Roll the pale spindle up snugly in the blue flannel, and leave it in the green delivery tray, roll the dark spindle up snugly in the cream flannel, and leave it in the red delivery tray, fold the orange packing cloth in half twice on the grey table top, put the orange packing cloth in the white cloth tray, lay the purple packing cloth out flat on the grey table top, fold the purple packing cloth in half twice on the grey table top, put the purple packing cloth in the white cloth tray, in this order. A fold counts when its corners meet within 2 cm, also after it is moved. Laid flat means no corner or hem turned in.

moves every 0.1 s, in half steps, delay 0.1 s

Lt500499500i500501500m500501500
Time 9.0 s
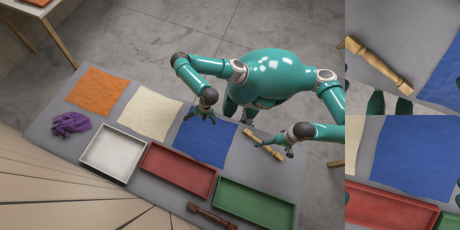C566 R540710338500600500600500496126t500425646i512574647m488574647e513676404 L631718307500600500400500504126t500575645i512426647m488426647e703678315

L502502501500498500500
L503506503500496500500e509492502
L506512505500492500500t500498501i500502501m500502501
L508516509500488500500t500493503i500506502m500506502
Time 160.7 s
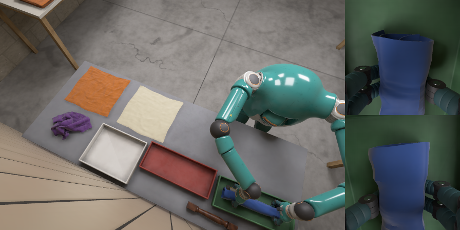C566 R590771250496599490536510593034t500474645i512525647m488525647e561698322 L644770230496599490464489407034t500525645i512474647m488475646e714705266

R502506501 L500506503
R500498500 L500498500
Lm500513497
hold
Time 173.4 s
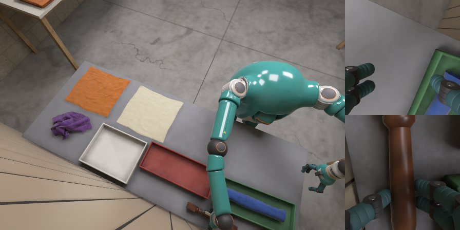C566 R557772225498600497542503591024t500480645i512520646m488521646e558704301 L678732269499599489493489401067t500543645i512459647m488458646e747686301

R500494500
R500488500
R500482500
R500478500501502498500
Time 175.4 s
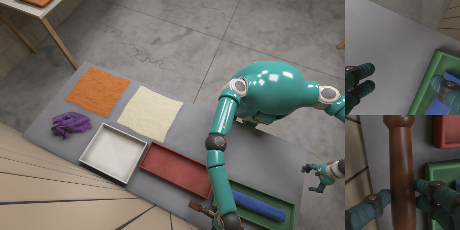C566 R558752227499600498543503590024t500480645i512520646m488521646e553693303 L678732269499599489493489401067t500543645i512459647m488458646e747686301

R503498505 L508500499500504500500t500499500m500501500
R507494511500498500500 L520502498503510500500
R507490516500496500500 L532502498504516498500t500495500i500503500m500503500
R512488520500496500500 L542504498504522498500t500497500
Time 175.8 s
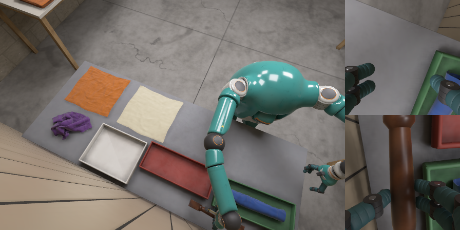C566 R558751229499600498542503591024t500480645i512520646m488521646e552692304 L680733269499600490488490401066t500542645i512459647m488459646e749686302

R517486527500494500500 L551504497507526498500t500495500i500504500m500504500
R522484530500494500500 L554506497507530498500t500498500i500503500
R523486532500494500500 L550504499507532498500t500495500i500503500m500503500
R525490530500494500500 L542504503507530498500t500499500i500503500
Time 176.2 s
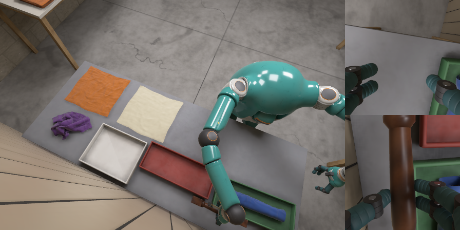C566 R562748234499600497538503592024t500480645i512520646m488521646e545690307 L691734269499600495468495405058t500538645i512462647m488463646e755687307

R526492531501494498500 L531506507507530498500t500496500i500503500m500503500
R529494531503492500500e487484513 L520506511507532498500t500499500
R530498532503492500500 L513506516504532498500t500497500i500502500
R533498532500492500500 L509506518500532500500t500499500i500501500m500500501
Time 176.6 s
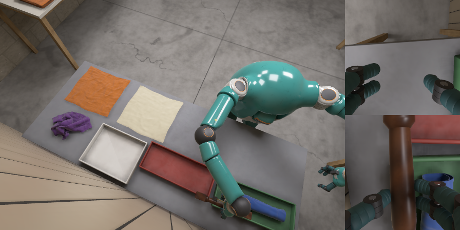C566 R569747241499600498533502594024t500480645i512520646m488521646e541687310 L697735270500600500447500415052t500535645i512465647m488465646e759687310

R536502532500492500500 L508508519500532500500t500496500i500503500m500503500
R542500531501492498500 L508506519500532500500t500499500
R543500530501494498500 L507506516500530500500t500497499i500503499
R546498529500492500500 L507506516500532500500t500499500i500501500m500501500
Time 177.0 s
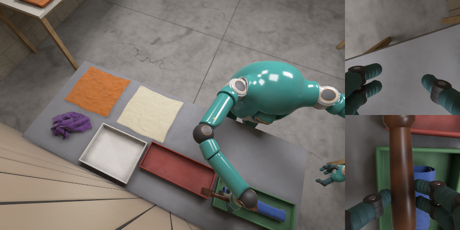C566 R577747248500600498528502596024t500480645i512520646m488521646e539686312 L699736274500600500428500430047t500532645i512468647m488467647e761688313

R550498527502492501500 L507506516500532500500t500500501i500501500m500502500
R554498528503492500500 L506508518500532500500t500501500m500501500
R557500528501492498500 L506508518500532500500t500496500i500503500m500503500
R558500526500492500500 L507506516500532500500t500498500
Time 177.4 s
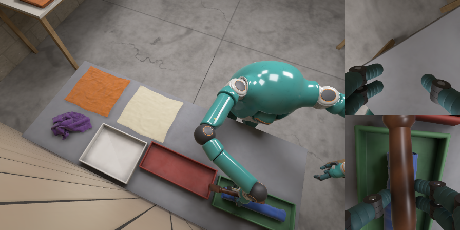C566 R588747254500600499522501598024t500480645i512520646m488521646e540686311 L700738278500600500414500450045t500531645i512469647m488469647e764688315

R561498526500492500500e524492486 L507506516500532500500t500496499i500503499m500503499e513494513
R565498527500492500500e527490486 L506508518500532500500t500499500i500502500m500502500e513492513
R568498527501492498500e528494484 L505508517500532500500t500497500i500502500m500502500
R570500525501492498500e534498481 L505508517500532500500t500499500i500502500m500502500
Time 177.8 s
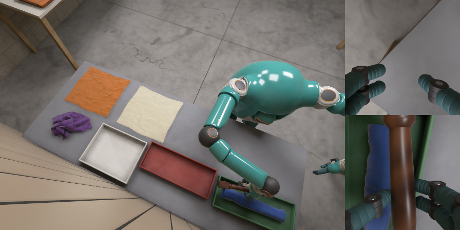C566 R602747259500600499516502599024t500480645i512520646m488521646e545685309 L702739282500600500404500472039t500528645i512472646m488472646e766687318

R571500524500492500500 L506508515502530501500t500496500i500503500m500503500
R574500526500492500500 L505508517502530501500t500499500i500502500
R568500524500494500500 L504508514500528500500t500497500i500502500
R561498521500494500500 L503506513499524502500t500501500
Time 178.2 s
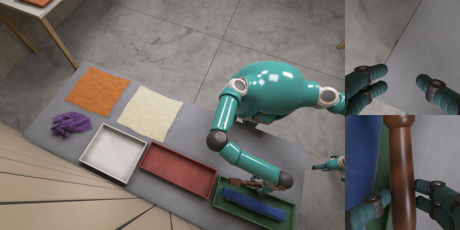C566 R615748264500600499511501599024t500480645i512520646m488521646e553685304 L702741285500600500400500492034t500525645i512474646m488474646e768688320

R547498515 L502504510499520502500
R532500511501498498500 L502502507500514500500
R516500505501498498500 L500502503
hold
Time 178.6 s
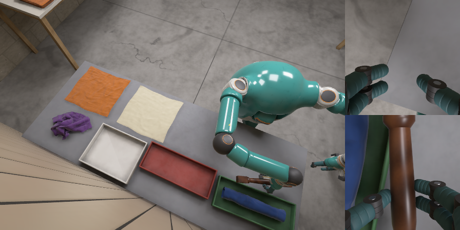C566 R626747268500600499508501600024t500480645i512520646m488521646e560685301 L703742287500600500400500507034t500526645i512475646m488475646e769688322

R500498500500500500500
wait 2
B499499499
B498497499
B497494498
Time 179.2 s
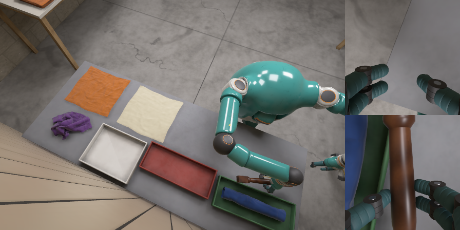C566 R626747268500600499508501600024t500480645i512520646m488521646e560685301 L703742287500600500400500507034t500526645i512475646m488475646e769688322

B496492497
B495489496
B494487496
B493485495
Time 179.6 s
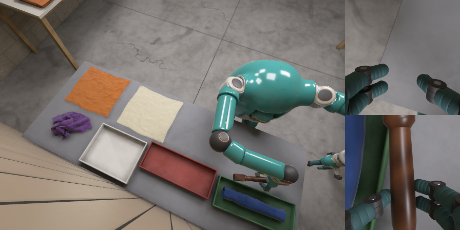C566 R621747270500600499509501600024t500480645i512520646m488521646e556685304 L698742288500600500400500508034t500526645i512475646m488475646e765688323

B492483494
B491480494
B490478493
B488476492
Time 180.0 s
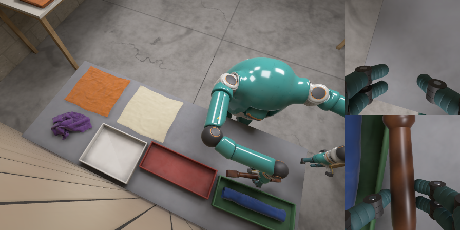C566 R612747275500600499510501599024t500480645i512520646m488521646e548685309 L689742292500600500401500510034t500526645i512475646m488475646e757688325

B487474492
B487472491
B486471490
R498500499 B485470490
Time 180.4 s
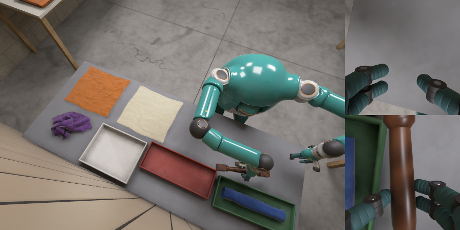C566 R598747282500600499513501599024t500480645i512520646m488521646e535685318 L675742297500600500401500513034t500526645i512475646m488475646e744688328

B484468490
B484466489
B483465488
L500500500 B482464488
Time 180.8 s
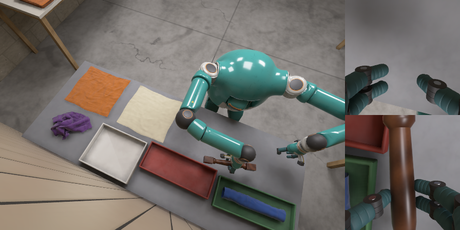C566 R581747292500600499516501599024t500480645i512520646m488521646e520685329 L659742304500600500401500516034t500526645i512475646m488475646e729688333

B482463488
B482462487
B481461487
B481460487
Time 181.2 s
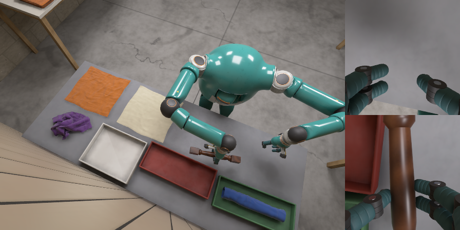C566 R561747303500600499520501598024t500480645i512520646m488521646e502685343 L640742313500600500402500520034t500526645i512475646m488475646e712688339

B480460487
B480460487
B480459486
B481460486
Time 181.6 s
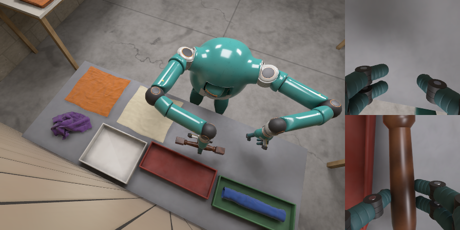C566 R541747317500600499524501597024t500480645i512520646m488521646e484685359 L620742323500600500403500523034t500526645i512475646m488475646e693688346

B481460487
B481460487
B481460487
B481461487
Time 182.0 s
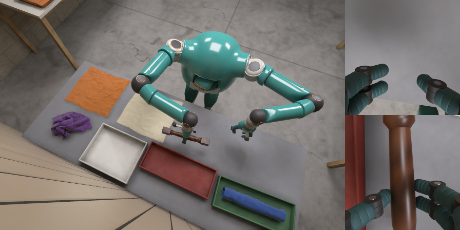C566 R524748329500600499527501596024t500480645i512520646m488521646e466685375 L603742333500600500404500527034t500526645i512475646m488475646e674688354

B481462487
B481463488
B482463488
B483464488
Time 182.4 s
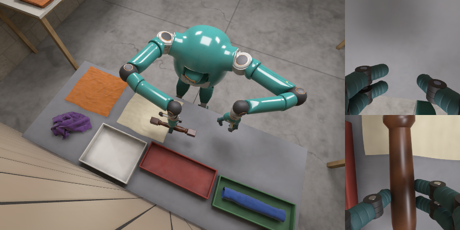C566 R504747345500600499531501595024t500480645i512520646m488521646e449685392 L583742345500600500405500531034t500526645i512475646m488475646e657688363

B484465488
B484467489
B484468490
B485470490
